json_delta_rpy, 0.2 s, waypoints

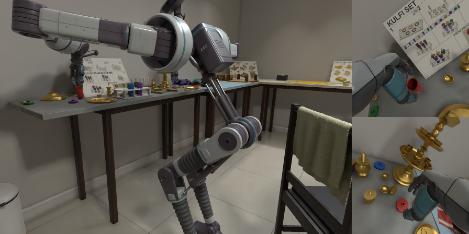R 722 -692 893, 1 -1 -100, 83 -56 2, 60, tips 21 18 153, 34 98 154, 9 98 155. L 790 210 922, 0 0 -100, -99 13 0, 57, tips 21 -19 153, 34 -97 154, 9 -97 154. Base. Camera -550 932 1047, 60 -77 -24, -79 -61 0

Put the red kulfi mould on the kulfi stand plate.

{"right": {"position": {"x": -0.7, "y": -0.1, "z": 0.2}, "rotation": {"roll": -0.1, "pitch": -0.4, "yaw": -0.2}, "grip": 0.51, "thumb": {"thumb_x": 0.1, "thumb_y": -0.3, "thumb_z": 0.0}}, "left": {"position": {"x": 0.0, "y": 0.0, "z": -24.0}, "rotation": {"roll": -0.2, "pitch": 0.1, "yaw": 0.9}, "grip": 0.31, "thumb": {"thumb_x": 0.5, "thumb_y": -12.5, "thumb_z": 0.0}, "index": {"index_x": 0.0, "index_y": 11.7, "index_z": 0.0}, "middle": {"middle_x": 0.0, "middle_y": 12.3, "middle_z": 0.0}}, "base": {"forward": -0.2, "left": 0.3, "turn_left": 0.0}}
